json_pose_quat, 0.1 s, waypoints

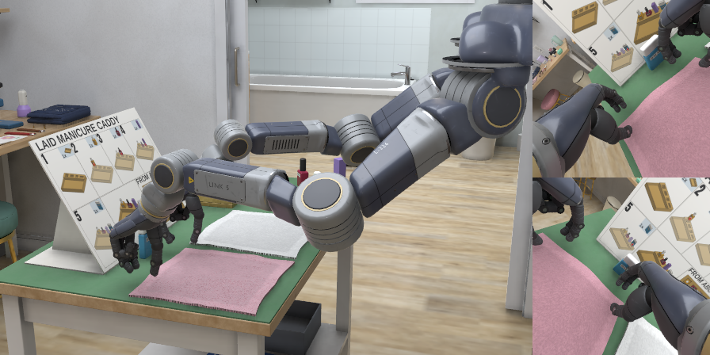R 668 53 45, -2 4 -100, 99 14 -2, 36, tips 15 21 124, 24 72 126, 6 73 125, -10 40 66, -21 39 60. L 676 223 45, -3 -4 -100, -97 25 2, 36, tips 15 -21 124, 24 -72 126, 6 -72 125, -10 -40 66, -21 -39 60. Base. Camera 112 1316 556, 27 -92 -27, -96 -28 -1
{"right": {"position": [0.668, 0.053, 0.045], "rotation": [0.021, -0.654, -0.756, -0.006], "gripper": 0.036, "thumb": [0.015, 0.021, 0.124], "index": [0.024, 0.072, 0.126], "middle": [0.006, 0.073, 0.125], "ring": [-0.010, 0.040, 0.066], "little": [-0.021, 0.039, 0.060]}, "left": {"position": [0.676, 0.223, 0.045], "rotation": [0.024, 0.613, -0.789, 0.005], "gripper": 0.036, "thumb": [0.015, -0.021, 0.124], "index": [0.024, -0.072, 0.126], "middle": [0.006, -0.072, 0.125], "ring": [-0.010, -0.040, 0.066], "little": [-0.021, -0.039, 0.060]}, "base": [0.000, 0.000, 0.000]}

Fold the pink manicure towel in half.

{"right": {"position": [0.667, 0.052, 0.044], "thumb": [0.015, 0.022, 0.124]}, "left": {"position": [0.676, 0.222, 0.044], "index": [0.024, -0.073, 0.126], "ring": [-0.010, -0.041, 0.066]}}
